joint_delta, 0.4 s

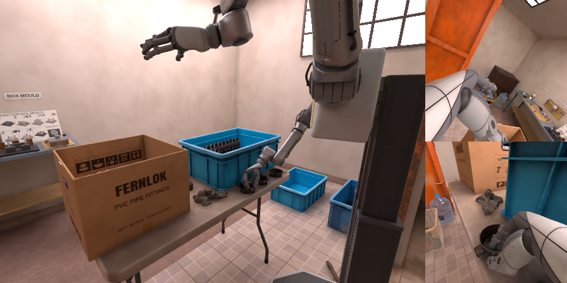R joints 21 56 -80 97 6 -3 80, 426 -174 27, -24 49 -84, 90 43 0, 15, tips 16 33 134, 25 64 136, 7 66 135, -11 43 71. L joints -3 127 28 133 -125 76 -11, 537 378 706, 92 -14 -37, -19 -98 -9, 104, tips 9 10 133, 25 -112 135, 7 -113 135, -11 -113 131. Torso joints 865. Base. Camera 60 908 612, 48 -84 -26, -87 -50 -1

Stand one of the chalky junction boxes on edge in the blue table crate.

R499500501502499497500486t501506500i500490499m500492500r500500500 B500500500
